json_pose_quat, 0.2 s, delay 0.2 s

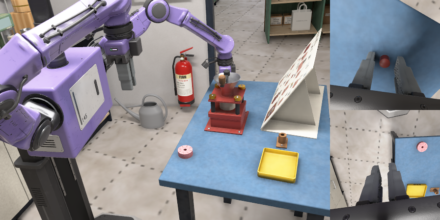R 340 -152 368, 0 0 -100, 0 100 0, 15. L 535 499 21, -1 0 -100, -12 99 0, 36. Base. Camera 634 -855 710, -24 83 -50, 97 22 -11
{"right": {"position": [0.340, -0.152, 0.368], "rotation": [0.001, 0.001, 1.000, -0.001], "gripper": 0.015}, "left": {"position": [0.535, 0.499, 0.021], "rotation": [0.003, 0.061, -0.998, -0.002], "gripper": 0.036}, "base": [0.000, 0.000, 0.000]}

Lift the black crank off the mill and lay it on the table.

{"right": {"gripper": 0.067}, "left": {"position": [0.536, 0.491, 0.069], "rotation": [0.002, -0.007, -1.000, -0.002]}}
